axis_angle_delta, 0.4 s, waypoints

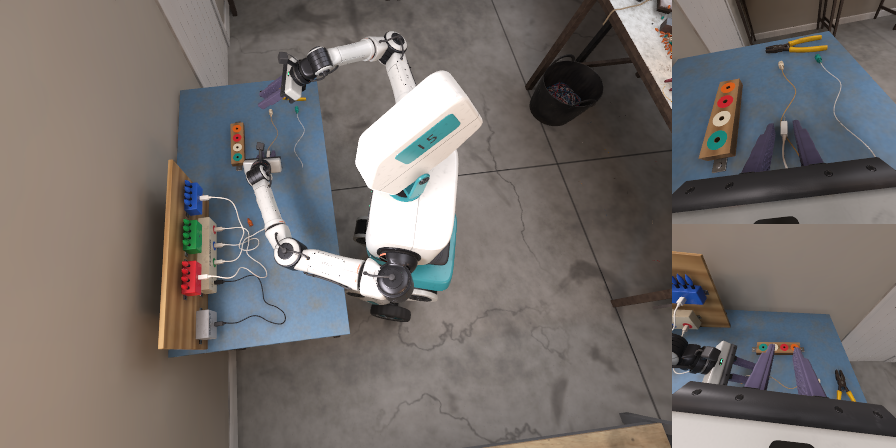R 558 -293 1025, 76 12 -64, 16 -99 0, 34. L 575 -228 783, 20 -71 -67, -96 -27 0, 34. Base. Camera 155 432 1949, 8 -34 -94, -98 -19 -2

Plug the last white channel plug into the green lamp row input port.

left position: 0.1 0.0 -0.4; rotation: 0.14 -0.51 0.85 0.2; gripper: 0.0
base: 0.0 0.0 0.0
